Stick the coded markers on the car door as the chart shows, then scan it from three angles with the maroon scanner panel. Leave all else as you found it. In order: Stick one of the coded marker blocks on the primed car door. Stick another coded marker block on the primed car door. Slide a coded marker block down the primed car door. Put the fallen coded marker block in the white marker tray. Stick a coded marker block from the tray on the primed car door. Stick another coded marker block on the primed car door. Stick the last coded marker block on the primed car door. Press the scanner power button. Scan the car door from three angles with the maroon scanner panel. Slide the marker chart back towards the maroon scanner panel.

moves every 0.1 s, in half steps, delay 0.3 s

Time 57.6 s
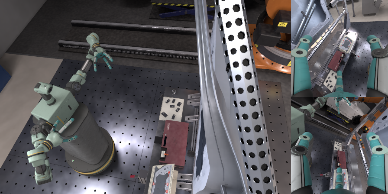C556 R355782389539537584591498459142t500418647i571541647m429541647e311826330 L397793517541542419414488450142t500582647i571459647m429459647e353829593

R496498499 L496498499
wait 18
Re491498497
Re479492492
Re465484488
Re460482487
R498498501t500502500i498499500m502499500e458484488 L497496499t500497500i498501500m502501500
R504498505514500504500t500511500i491495500m509495500e478508490 L503496484487504504500t500489500i490506500m510506500
R514498510533502511500t500512500i490494500m510494500 L511496463470510511500t500488500i490506500m510506500
R523498514550502518500t500510499i491495499m509495499 L521498445455516518500t500490500i491505500m509505500
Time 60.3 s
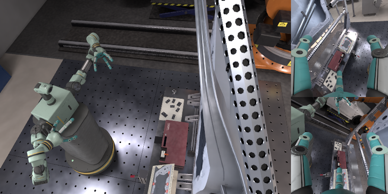C556 R355782389539537584591498459142t500418647i571541647m429541647e306824328 L397793517541542419414488450142t500582647i571459647m429459647e353829593

R529498514558500524500t500507499i491495499m509495499 L527498439449518524500t500493500i491505500m509505500
R530494509561498527500t500505500i490494500m510494500 L528494441444518528500t500495500i490506500m510506500
R526492504564498530500t500505500i489494500m511494500 L527490445442516530500t500495500i491505500m509505500
R525488499567498534500t500506500i489494500m511494500 L527488452439514534500t500494500i490505500m510505500
R525488492570496535500t500508500i490494500m510494500 L529486458440512537500t500493500i490506500m510506500
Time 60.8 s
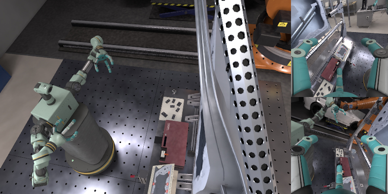C556 R359781391538520590590515459117t500433646i557533647m443533647e305830327 L399792510532528410413472460118t500567647i558467647m442467647e356834593

R526486483571494539500t500508500i490494498m510494498 L535486464440512542500t500492500i490506500m510506500
R528488475573494540500t500509500i490494494m510494494 L539486469438510544500t500492500i490506497m510506497
R530492463574492544500t500509500i490494491m510494491 L547490477438510549500t500492500i490506492m510506492
R532496456575492546500t500509500i490494488m510494488e494574508 L551496482438508551500t500492500i490506489m510506489
R538502448578490547500t500512495i495497494m505497494 L557502488439506554500t500491498e520550483
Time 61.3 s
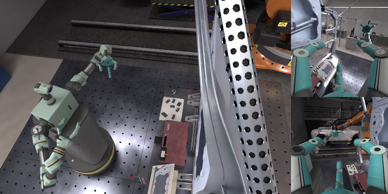C556 R365778391535485593582552477086t500443646i541524646m459524646e309847328 L406789499519495402422439488088t500557647i543475647m457475647e360844591

R540508441578490549500t500512491i497498495m503498495 L564510491443504558500t500488492i497502494m503502494
R544518434580490548500t500511488i499499498m501499498 L570520495444504562500t500488489i497501496m503501496
R546526427581490550500t500509494i497498498m503498498 L576530495444504563500t500489490i500500499m500500499
R551540421581490552500t500510499i489494494m511494494 L580544496445502565500t500491497i493504496m507504496
R554550418581492552500t500497503i500501500m500501500 L582556495447500567500t500504504i499500499m501501499
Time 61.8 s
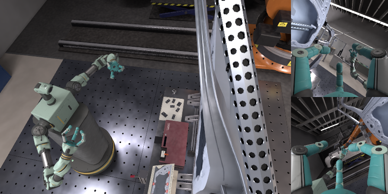C556 R373777382541451577560578518054t500461642i528516634m472516634e308862330 L417788496523461411450417524057t500542644i529483635m471483635e364853588

R555568416583492552500t500498498i503502502m497502502 L584572493450498568500t500502501
R555580414583494552500 L584586493453496571500t500499495i501500500m499500500
R552598412586494553500t500501497 L580602488456496573500t500491495i491505496m508505496
R551612415586496553500t500501498 L577614484458494574500t500499498i501500501m499499501
R546628419586498553500 L569630479462494575500t500501499
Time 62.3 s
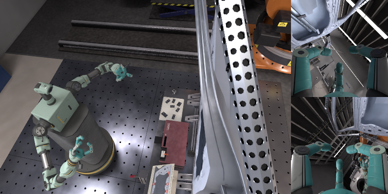C556 R385785365559433545529570566044t500467637i525515632m475515632e300874330 L435797495544445429490419557047t500535639i526485632m474485632e369867581

R543642422584500554500 L561642475467492575500
R534658429584502554500e455530504 L549656468471492576500
R524670436582504554500 L537664465474490577500
R513684448582508554500 L519672459478490576500e503568449
R501690456580512555500 L505678456482490577500e500566446
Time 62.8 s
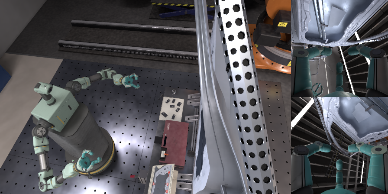C556 R396809346582444508507525597047t500469633i527516633m473516633e289880330 L452822492573458446526444579045t500531633i526485633m474485633e372880573

R487698466578516555500 L488682454488490575500
R473702475576518556500 L472682452493490573500
R455704485572520555500 L455682451499490571500
R442704495568522556500 L441678451503490570500
R424700505564526558500 L424670452508490567500
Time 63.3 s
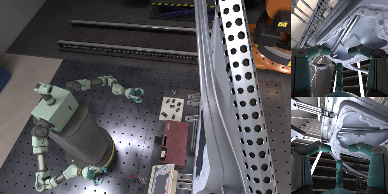C556 R400848334597483481514470594047t500469633i527516633m473516633e280887332 L458859484590496456542477588046t500531633i527485633m473484633e372893564

R410696513560528559500 L412662454512492565500
R393688521554530561500 L399654458517494562500
R385676527548530560500 L393642464520498557500e476552443
R407628525535522546500 L415602476517500541500e480540456
R444570515519514528500 L450554488510500524500e489522472
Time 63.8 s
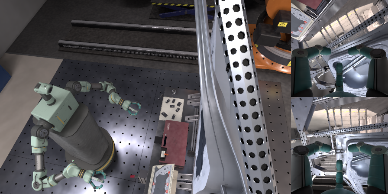C556 R387892332589534469546441566047t500469633i527516633m473516633e269892335 L445897474584540463542496591046t500531633i527485633m473484633e369905553

L482516497
hold
hold
hold
hold
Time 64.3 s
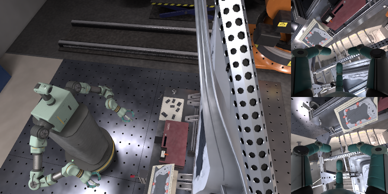C556 R371918336570564469571444544047t500469633i527516633m473516633e263893336 L430918469570564469542499591046t500531633i527485633m473484633e365912545

hold
R499494503 L499496503
R497494503 L499494503
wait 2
R498496501
L499498503
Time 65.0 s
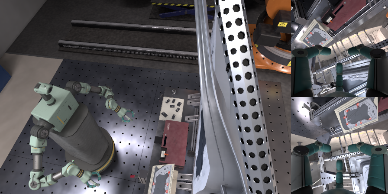C556 R371918336570565469571445544047t500469633i527516633m473516633e263893336 L430918469570565469542499591046t500531633i527485633m473484633e365912545

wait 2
B502504501
B506509502
B510516503
B514522504
B517528505
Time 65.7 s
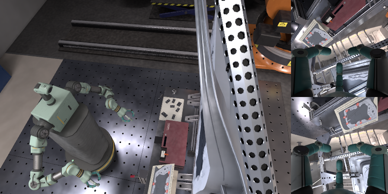C556 R371918337570565469571445544047t500469633i527516633m473516633e263893336 L430917470570564469541499591046t500531633i527485633m473484633e366912546

B521533507
B524539508
B527544509
B529549509
B532553511
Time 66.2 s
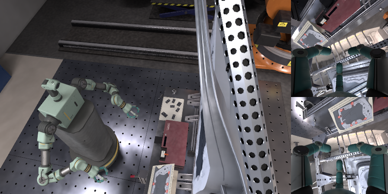C556 R389918348570565471570445545047t500469633i527516633m473516633e282893346 L445917483570565470539499592046t500531633i527485633m473484633e379912558

L499498503 B535557512
B537560512
B538563512
B540565513
B541567513
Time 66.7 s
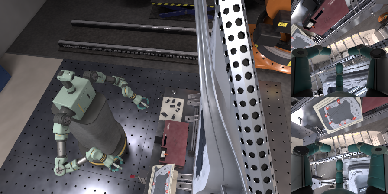C556 R415918368571565473568445548047t500469633i527516633m473516633e305893360 L467917504571565473536499593046t500531633i527485633m473484633e396912574

B541568513
B541569513
B542569514
B541568514
B540566514
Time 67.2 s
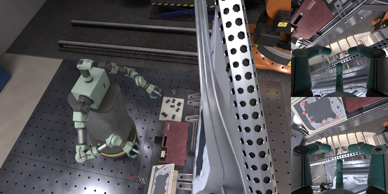C556 R450918396572565476566445551047t500469633i527516633m473516633e340893382 L496918534572565476532499595046t500531633i527485633m473484633e422912601

B539564513
B538562512
B536559511
B534556511
B532552510
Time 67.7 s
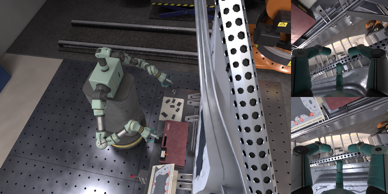C556 R485918426573565479564445554047t500469633i527516633m473516633e375893407 L524918566573565479528499596046t500531633i527485633m473484633e447912629

B529547510
B526542509
B522537508
B519531506
B516525505
